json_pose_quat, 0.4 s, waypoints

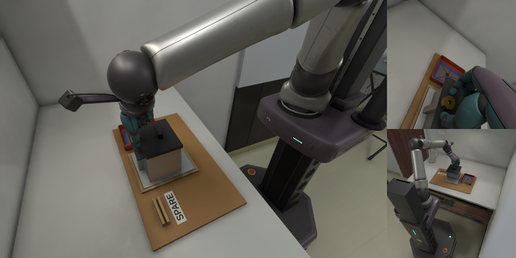R 583 -89 895, 0 1 -100, -18 -98 -1, 21, tips 15 22 124, 15 73 125, 7 43 72, -10 41 62, -22 40 56. Camera 658 313 1240, -40 -66 -63, -87 50 3
{"arm": {"position": [0.583, -0.089, 0.895], "rotation": [0.003, -0.996, 0.089, 0.002], "gripper": 0.021, "thumb": [0.015, 0.022, 0.124], "index": [0.015, 0.073, 0.125], "middle": [0.007, 0.043, 0.072], "ring": [-0.010, 0.041, 0.062], "little": [-0.022, 0.040, 0.056]}}

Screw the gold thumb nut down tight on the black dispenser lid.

{"arm": {"position": [0.582, -0.087, 0.895], "rotation": [-0.002, -0.921, -0.390, 0.001], "thumb": [0.015, 0.022, 0.125], "index": [0.015, 0.072, 0.125], "middle": [0.007, 0.044, 0.074], "ring": [-0.010, 0.041, 0.066], "little": [-0.021, 0.040, 0.058]}}
